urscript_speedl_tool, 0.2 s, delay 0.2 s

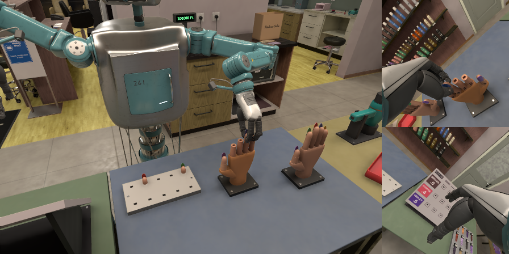R -489 275 527, 0 100 0, 36 0 -93, 96, tips 15 -12 123, 21 106 124, 4 106 125. L 170 425 580, 3 100 -5, -38 6 92, 11, tips 15 -33 124, 21 -59 125, 3 -58 125. Base. Camera 1431, -1 56 83, 100 1 0

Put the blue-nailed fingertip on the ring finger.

speedl(in_tool([0.000, 0.000, 0.000, 0.00, 0.00, 0.00]), a=5) # right
rq_move(0) # right
set_thumb([0.000, 0.000, 0.000]) # right
set_index([0.000, 0.000, 0.000]) # right
set_middle([0.000, 0.000, 0.000]) # right
speedl(in_tool([0.001, -0.003, -0.075, 0.00, 0.00, 0.00]), a=5) # left
rq_move(209) # left
set_thumb([0.000, 0.009, 0.001]) # left
set_index([0.001, -0.012, -0.001]) # left
set_middle([-0.001, -0.016, 0.002]) # left
set_base([0.000, 0.000, 0.00])
